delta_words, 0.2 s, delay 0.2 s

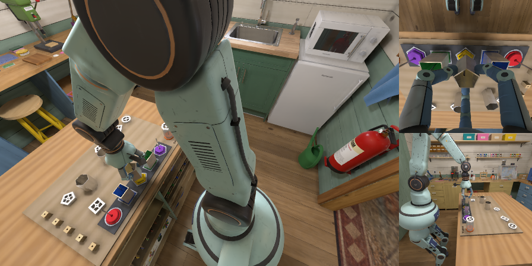R -258 538 255, 0 100 0, -79 0 -61, 39, tips 0 -25 147, 24 14 146, -25 15 147. Base. Camera 669, 0 78 62, 100 0 0

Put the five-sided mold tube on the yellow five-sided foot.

R down 17 tipaway 0 close 15t500508497i490495496m512493496 B500500500
